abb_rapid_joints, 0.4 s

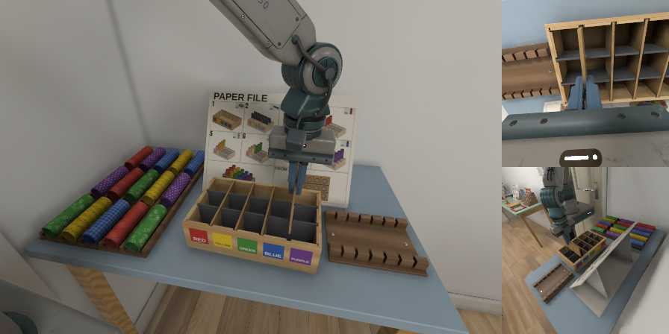R joints 14 34 -29 103 21 49 -56, 470 -294 146, -1 0 -100, -6 100 0, 3. Torso joints 511. Camera 95 -320 427, 80 26 -54, 30 -95 -1
MoveAbsJ [13.7,33.7,-29.2,102.9,20.8,49.3,-56.3], vmax, fine, tool0;
g_MoveTo 2.8;
Set_torso [510.5];

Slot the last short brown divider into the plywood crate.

MoveAbsJ [14.4,34.9,-28.3,103.9,21.6,47.0,-57.2], vmax, fine, tool0;
g_MoveTo 0.0;
